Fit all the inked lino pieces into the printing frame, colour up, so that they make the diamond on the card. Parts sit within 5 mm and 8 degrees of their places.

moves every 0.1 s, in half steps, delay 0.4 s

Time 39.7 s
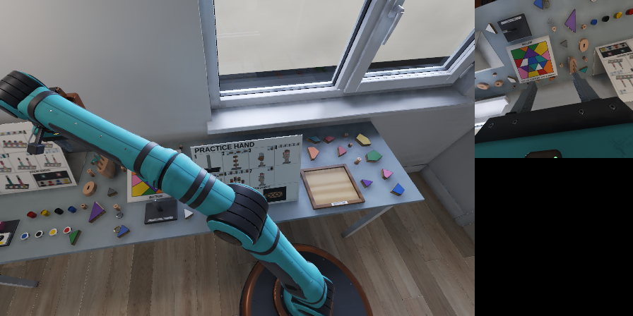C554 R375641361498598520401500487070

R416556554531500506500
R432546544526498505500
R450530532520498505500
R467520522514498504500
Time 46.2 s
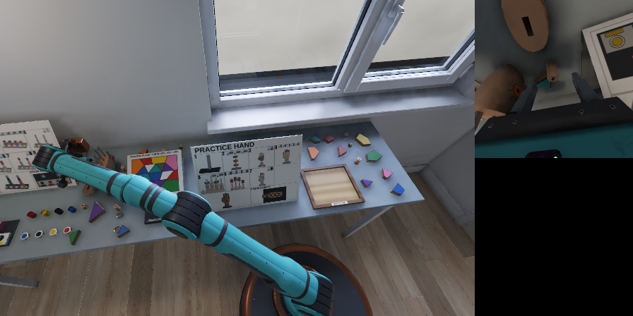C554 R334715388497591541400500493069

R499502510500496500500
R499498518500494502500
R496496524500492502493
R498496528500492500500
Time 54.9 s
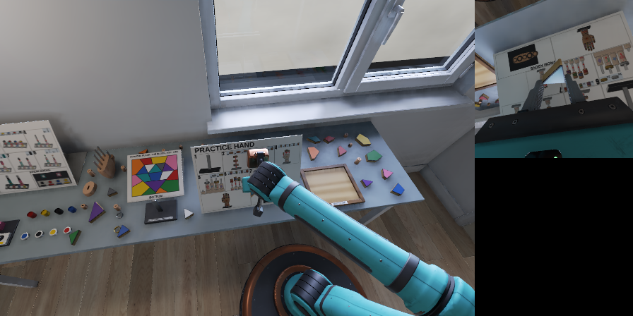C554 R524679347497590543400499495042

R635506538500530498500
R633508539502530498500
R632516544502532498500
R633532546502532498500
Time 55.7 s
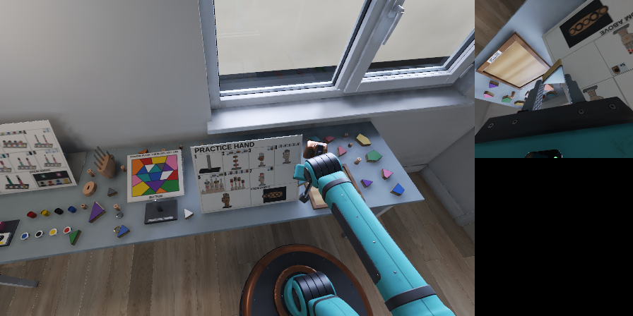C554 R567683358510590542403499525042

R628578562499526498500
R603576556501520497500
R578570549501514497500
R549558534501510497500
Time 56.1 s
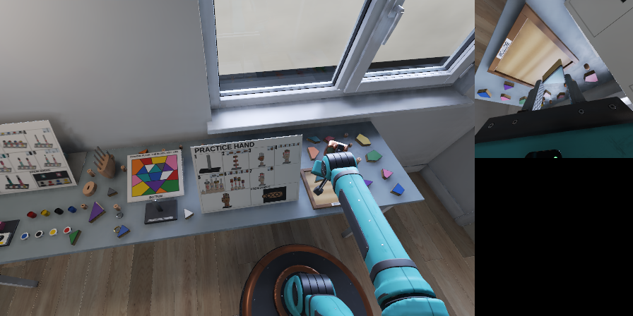C554 R590694367518590540409499542042

R528544520
R512526509
hold
hold
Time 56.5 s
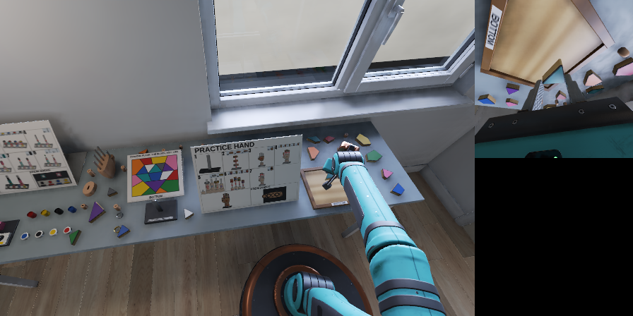C554 R606707376522590537414500552042

hold
hold
hold
R500498500
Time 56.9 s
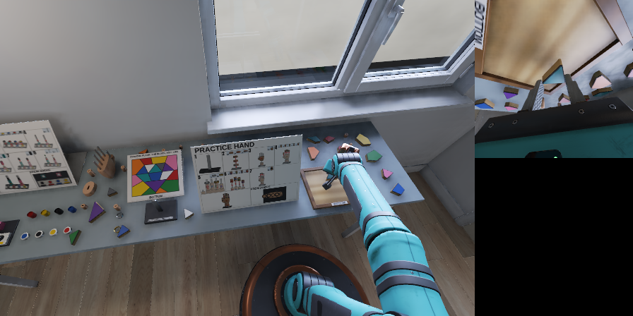C554 R609712378523590537415500553042

R497500499
hold
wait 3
R501500497
R501504497
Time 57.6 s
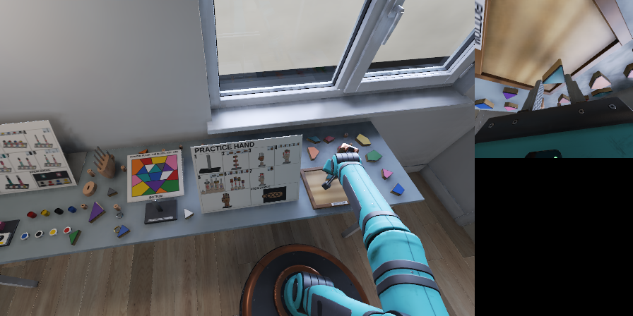C554 R609712378524590537415500553042

R501510497
R502514499
R502518499
R501520497
R499520498
R499516498
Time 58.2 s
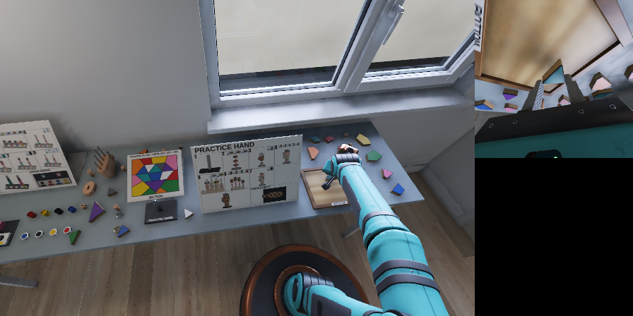C554 R609713378524590537415500553042

R499510498
hold
hold
hold
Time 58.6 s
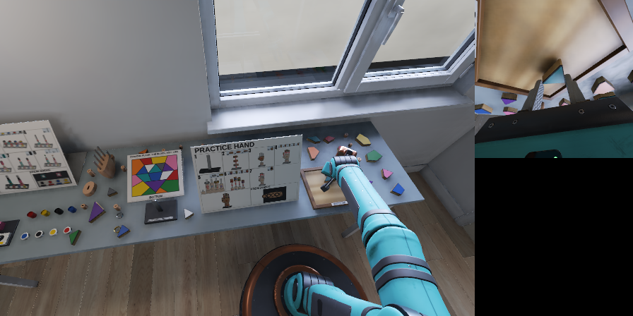C554 R609717378524590537415500553042

R502498499500500500509
hold
hold
hold
R499496498
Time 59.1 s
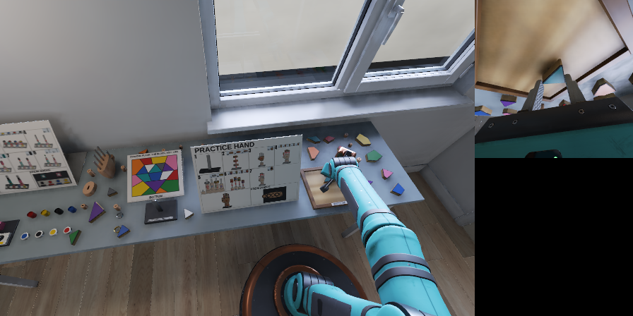C554 R609718378523590537415500553042

R499482498
R499466498
R501466497
hold
hold
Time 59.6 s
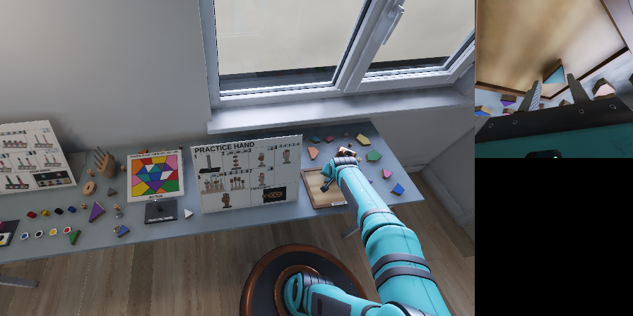C554 R609717378523590537415500553051

R500498500
hold
R499498503500498500500
R500494519500488500500
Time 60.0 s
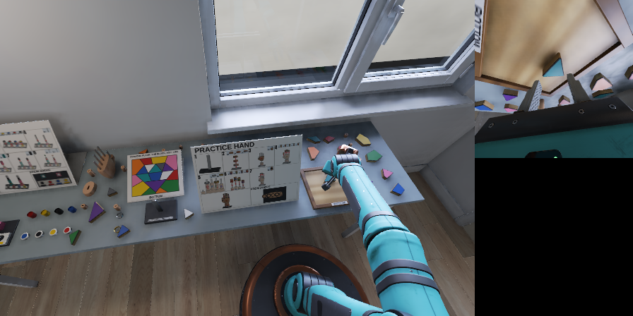C554 R609713377524590537415500553051

R497488540500474500533
R490480565498454501500
R482478579498436501500
R475480587496424502500
R469486587498416501500
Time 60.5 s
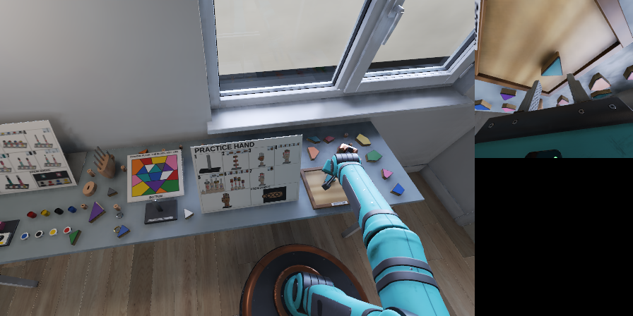C554 R608713380521590538412500548060

R465490588498410502500
R459494585498406502500
R454496581498402502500
R449496575498400500500
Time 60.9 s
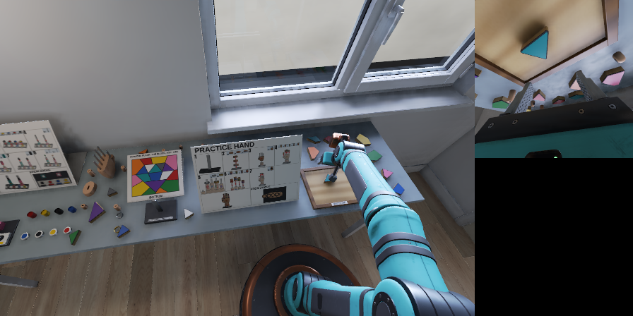C554 R605710392508591541401501516084

R443496566498398499500
R439496557498398499500
R433498548498398499500
R430498539499398499500
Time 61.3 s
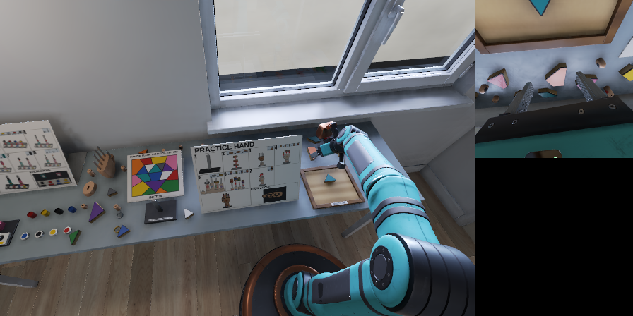C554 R599709407485592537407500463084

R424498529497396500500
R421496519496396498500
R418496510499396496500
R414496500499398496500
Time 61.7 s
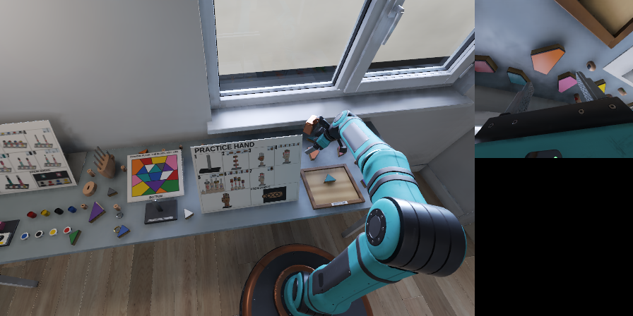C554 R589709417469592522444501417084

R411496491500400498500
R411498484498400498500
R411498478500402498500
R408500471501402498500
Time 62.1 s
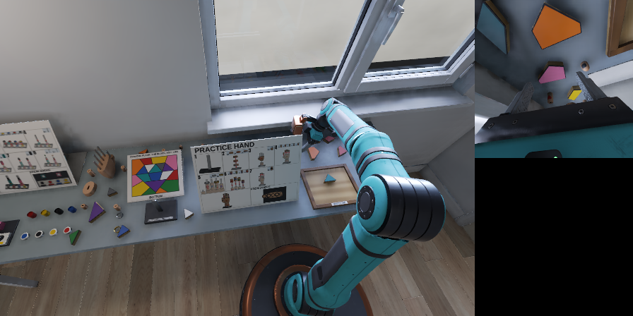C554 R574709421465593497509501400084

R409502465501408498500
R413508461501414498500
R425512461501426499500
R436512463502438499500
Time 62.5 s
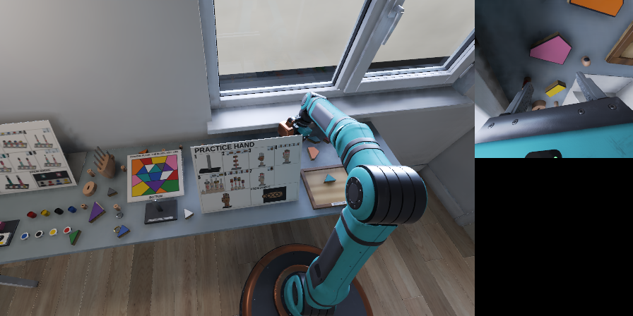C554 R559709418473594479563500422084

R453510470500456500500
R467506476500470500500
R481502484500484500500
R491500491
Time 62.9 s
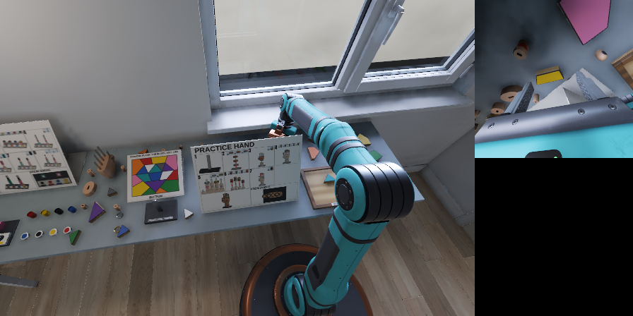C554 R546711412485595471589500455084

hold
hold
hold
R499512498
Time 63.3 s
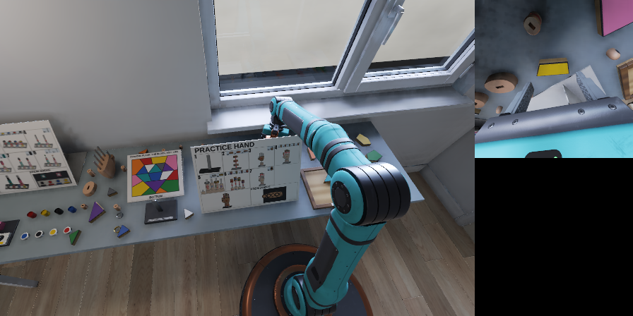C554 R541712409491595469596500471084

R499524498
R499532498
R501530498
R501520498
R499510498
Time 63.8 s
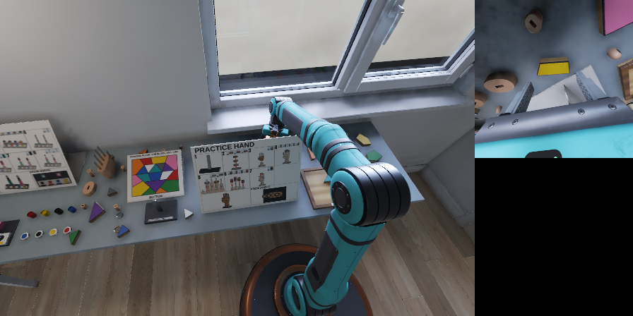C554 R541714408491595469596500471084

R499502498
hold
R499498498500500500483
hold
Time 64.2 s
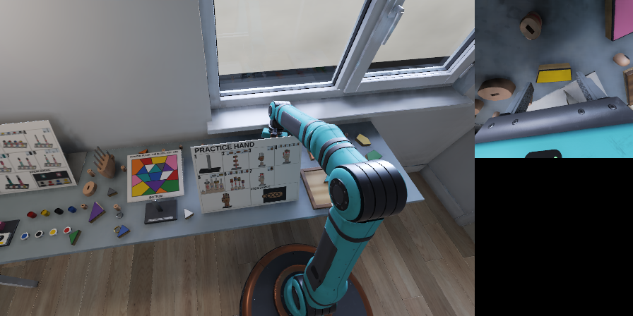C554 R541719408491595469596500471084

hold
hold
R499492498
R499482498
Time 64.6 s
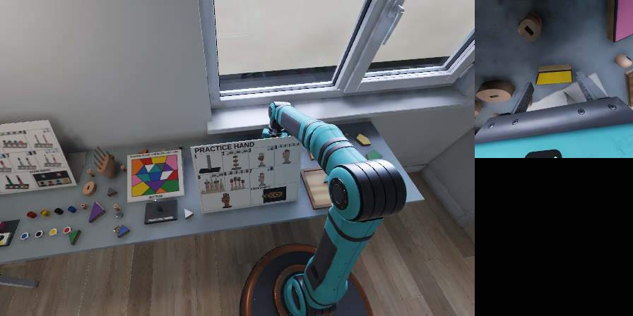C554 R541719408491595469596500471072

R499468498
R501452498
R501452498
R501466498
hold
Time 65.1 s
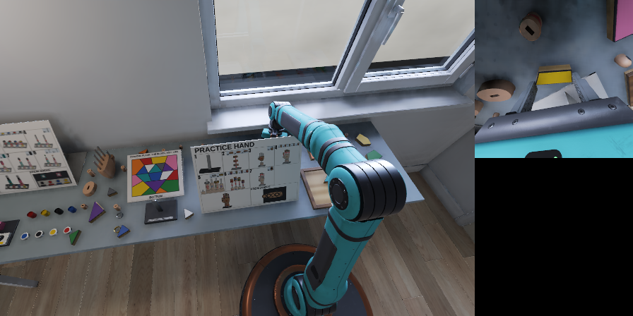C554 R541718408491595469596500471069

hold
hold
hold
R509476503500508500500
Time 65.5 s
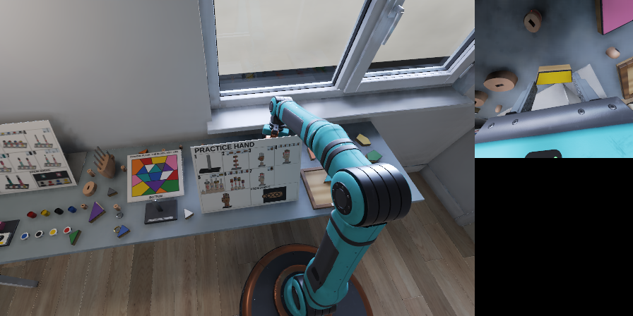C554 R541711408491595469596500471069

R519450509500518500500
R535418512500532500500
R546404512500542500500
R561414513500558500500
R575438513500570500500
